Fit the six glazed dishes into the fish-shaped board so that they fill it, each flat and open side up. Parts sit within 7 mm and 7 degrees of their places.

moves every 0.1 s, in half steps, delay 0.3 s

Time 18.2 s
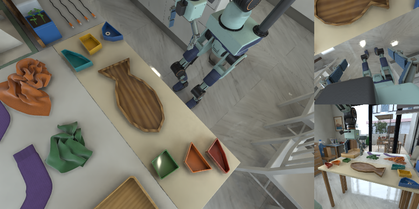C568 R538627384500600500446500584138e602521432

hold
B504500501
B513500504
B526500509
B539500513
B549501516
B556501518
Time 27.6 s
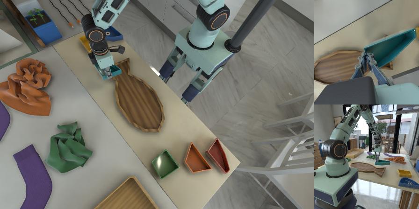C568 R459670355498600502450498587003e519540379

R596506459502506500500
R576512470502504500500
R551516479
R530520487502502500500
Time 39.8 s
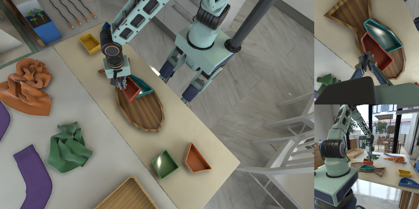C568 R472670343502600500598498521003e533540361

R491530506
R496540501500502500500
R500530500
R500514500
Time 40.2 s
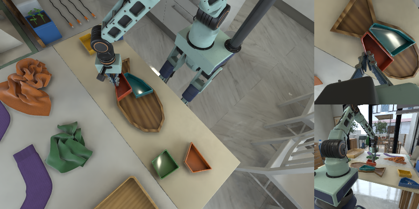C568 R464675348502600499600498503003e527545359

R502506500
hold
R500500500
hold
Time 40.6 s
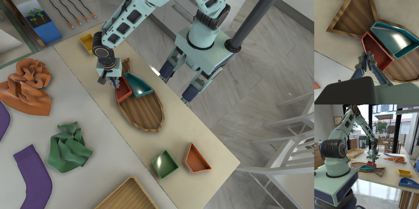C568 R464680348502600499600498503003e523548358

hold
R502500502498500498500
R506502501
R510504500
R510504500
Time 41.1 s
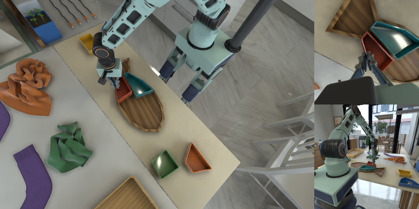C568 R464681348502600499600498503003e523549358

R506506501
R502508500
R502512500
R500510500
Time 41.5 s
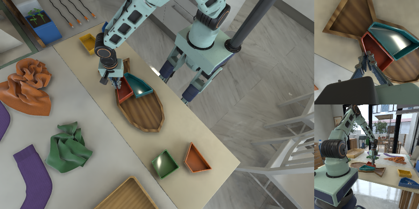C568 R465682348502600498600498503003e523548358

R498508502
R496508503
R498510502
R498510502
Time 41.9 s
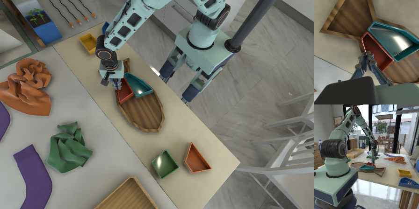C568 R466684348502600499600498503003e522549358

R500498500
hold
hold
hold
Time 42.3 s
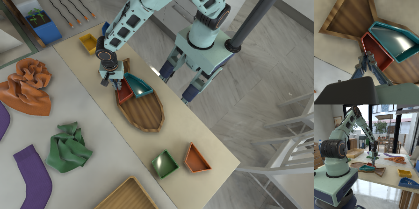C568 R465686348502600498600498503003e521550357

hold
hold
R500500500500500500524
hold
R500500502
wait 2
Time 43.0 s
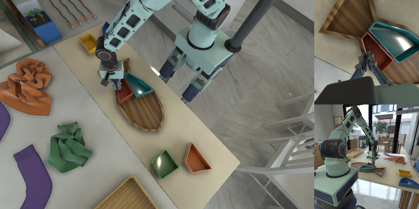C568 R465686348502600498600498503005e521550357

hold
R500500500
R500490500
R500480500
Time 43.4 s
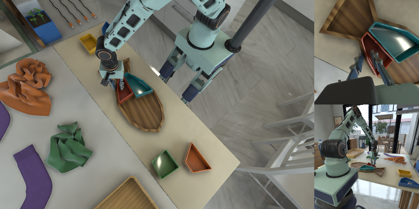C568 R465686348502600498600498503030e521550358

R500468500
R500460500
R492462512500504498500
R481468528500510500500
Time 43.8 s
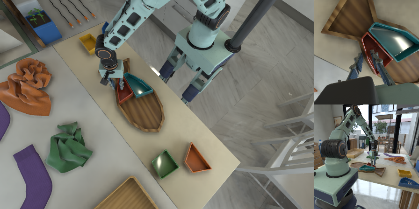C568 R465683348502600498600498503030e522549358

R466476551500514500500
R455482567502520500500
R442492583502524500500
R436498595500528500500
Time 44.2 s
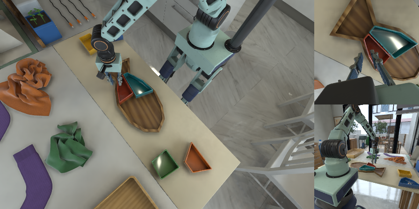C568 R463675351502600498600498499030e525545361

R432500599500530500500
R432500599500530502500
R434502599502530502500
R434502599502528502500
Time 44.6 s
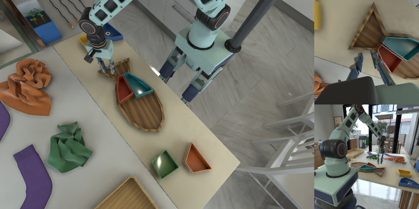C568 R451673369502600498598498482030e517547367

R434500597500528502500
R432500599500530502500
R434500599502530502500
R432500599502528502500
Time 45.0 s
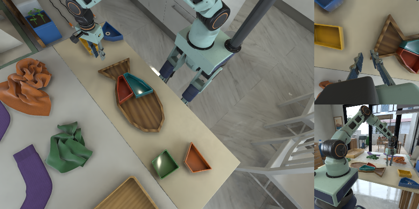C568 R436673391502600499592498460030e505554374

R432500597500528502500
R434504597500530502500
R444510583502526502500
R455516565502518502500
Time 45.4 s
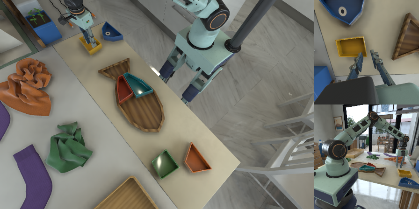C568 R421673413501600499580498441030e494565386

R469520544501512504500
R481522528501508504500
R490514512500504502500
R496506503
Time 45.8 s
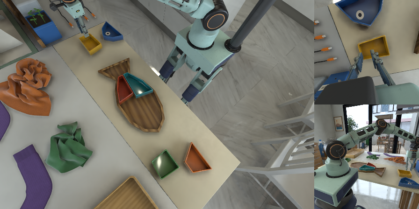C568 R408675431502600500568499426030e485580400

R500504500
hold
hold
hold
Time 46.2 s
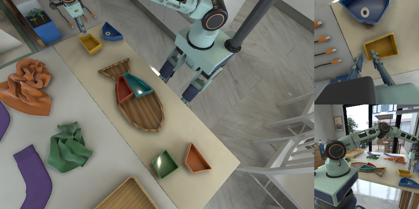C568 R406678435501600499565499424030e484585404

R500514500
R498528500500502502500
R498540500
R498540498
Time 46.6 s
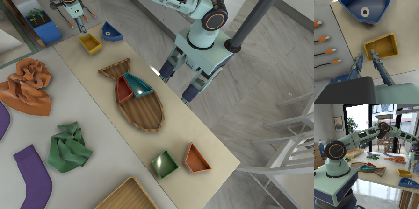C568 R406678435500600499565499424030e484584403

R500532500
R500518500
R500508500
hold
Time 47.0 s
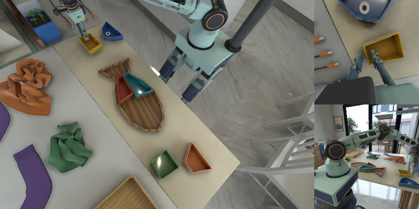C568 R405687435500600499564500423030e483588403

hold
hold
R500500500500500500470
hold
hold
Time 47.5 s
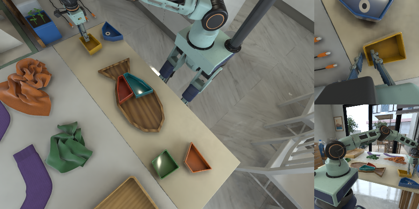C568 R405688435499600500564500423030e482590404

hold
hold
hold
R500490500
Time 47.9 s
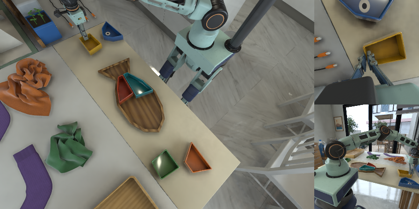C568 R405688435499600500564500423003e482590404

R500474500
R500456500
R500440500
R505438493498494498500
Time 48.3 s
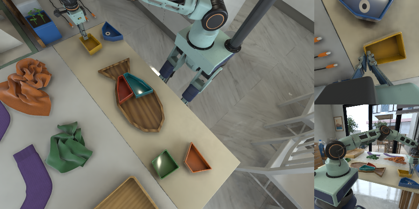C568 R405687435499600500564500423003e482589404

R515446479498486498500
R526460461500476498500
R539472442500464498500
R550482426500452498500
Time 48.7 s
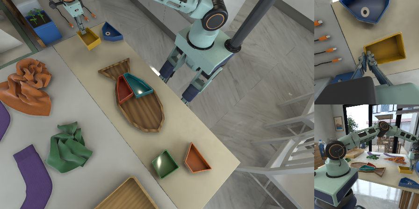C568 R406675434499600499567500426003e484582403

R558490417500446498500
R561496410499442496500
R561498408499440496500
R561498410499440496500e543456458
